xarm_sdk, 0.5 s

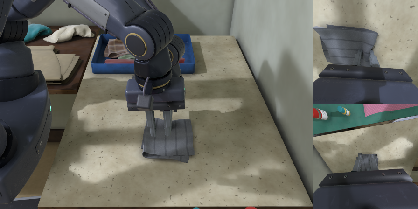R 466 -189 161, 11 4 -99, -98 18 -10, 20. L 515 9 14, -1 -8 -100, 17 98 -8, 23. Base. Camera 399 -711 611, 9 80 -59, 99 -11 0
right.set_servo_cartesian([466.4, -188.7, 161.3, -174.5, 3.4, -100.2])
right.set_gripper_position(155)
left.set_servo_cartesian([514.9, 8.7, 14.2, -175.3, 0.5, 170.0])
left.set_gripper_position(181)
base.move(0.0, 0.0, 0.0)

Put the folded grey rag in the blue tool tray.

right.set_servo_cartesian([466.6, -188.6, 161.2, -174.5, 3.4, -100.2])
left.set_servo_cartesian([514.2, 9.8, 10.8, -175.7, 0.5, 170.0])
left.set_gripper_position(72)
